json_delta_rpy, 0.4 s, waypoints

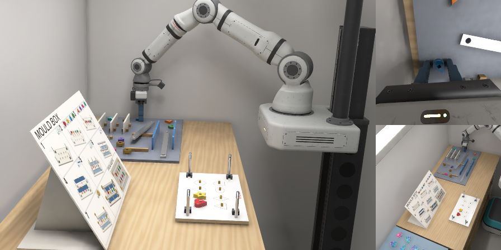R 651 -239 24, 0 0 -100, -11 99 0, 37. Base. Camera 431 1720 537, 1 -96 -27, -100 -2 4

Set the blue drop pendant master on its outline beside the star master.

{"arm": {"position": {"x": 0.1, "y": 0.0, "z": 0.4}, "grip": 0.01}, "base": {"forward": 0.2, "left": 0.0, "turn_left": 0.0}}
